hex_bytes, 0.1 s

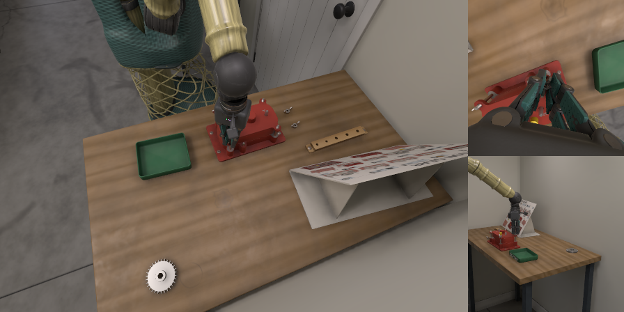R 12 560 357, -1 100 0, -95 -1 30, 12. Base. Camera 672, 3 88 46, 100 -4 0

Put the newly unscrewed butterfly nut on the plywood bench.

7FE8007D7800800800FFF800800800
